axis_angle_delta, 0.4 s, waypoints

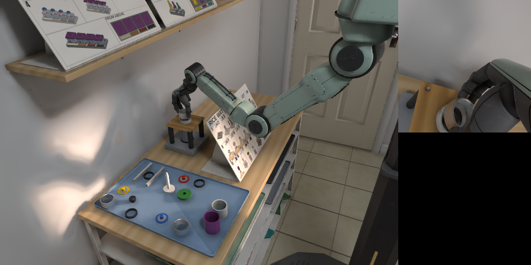R 785 -65 192, -3 -9 -100, 96 -30 0, 50, tips 20 20 149, 31 88 150, 8 90 150, -13 52 67. Base. Camera -70 902 877, 53 -66 -53, -80 -59 -6

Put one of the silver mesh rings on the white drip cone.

position: 0.0 0.1 -1.2; rotation: -0.98 0.19 -0.01 4.2; gripper: 3.5; thumb: 0.1 1.3 -0.2; index: 0.0 -0.7 -0.1; middle: 0.0 -0.6 -0.1; ring: 0.0 0.0 0.0
base: 0.0 0.0 0.0
